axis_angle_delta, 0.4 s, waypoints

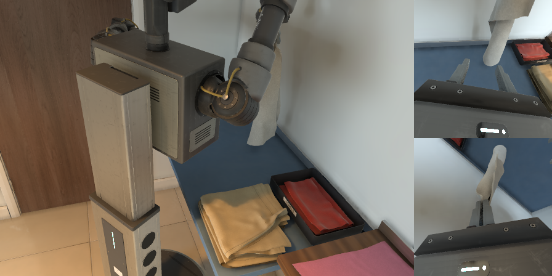R 567 -104 521, 28 -19 -94, -27 93 -26, 4. L 494 87 270, 54 -65 -53, -79 -62 -5, 59. Base. Camera -611 -678 924, 67 49 -56, 62 -78 5

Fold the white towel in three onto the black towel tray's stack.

right position: 0.8 0.4 0.2; rotation: 0.25 0.08 -0.97 11.1; gripper: 0.6
left position: 0.4 -1.6 0.5; rotation: -0.62 -0.35 0.70 5.7
base: 0.0 0.0 0.0
